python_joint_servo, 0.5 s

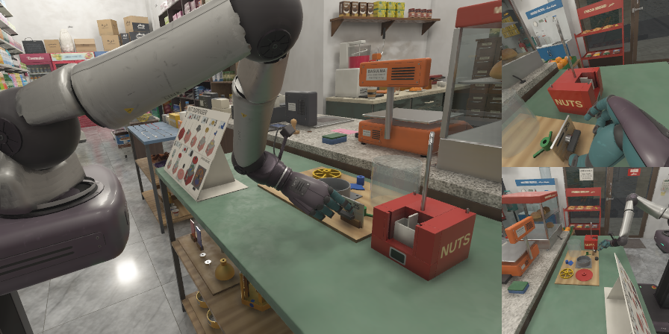R joints 31 71 48 111 45 -83 22, 600 -52 77, 76 0 -65, 0 -100 0, 41, tips 15 8 124, 15 85 126, 6 44 74, -10 41 66, -21 39 59. Torso joints 718. Base. Camera 128 -511 391, 45 84 -31, 87 -50 -7
arm.servo_j([0.535, 1.231, 0.829, 1.929, 0.786, -1.442, 0.392])
arm.gripper.move(0.041)
arm.move_thumb(0.015, 0.008, 0.124)
arm.move_index(0.015, 0.085, 0.126)
arm.move_middle(0.006, 0.044, 0.074)
arm.move_ring(-0.010, 0.041, 0.066)
arm.move_little(-0.021, 0.039, 0.059)
torso.move(0.718)
base.move(0.000, 0.000, 0.000)

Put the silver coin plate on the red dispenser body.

arm.servo_j([0.498, 1.297, 0.794, 1.832, 0.758, -1.412, 0.384])
arm.gripper.move(0.032)
arm.move_thumb(0.015, 0.014, 0.124)
arm.move_index(0.015, 0.080, 0.126)
arm.move_middle(0.005, 0.044, 0.074)
arm.move_little(-0.022, 0.039, 0.059)
